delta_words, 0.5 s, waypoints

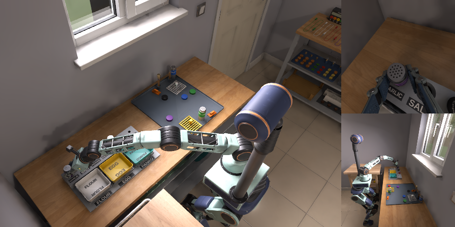R -479 1280 700, -62 79 5, 6 -1 100, 41. Base. Camera 1364, 3 76 65, 100 -4 0

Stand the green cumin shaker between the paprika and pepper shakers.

R right 0 open 11 B500500500
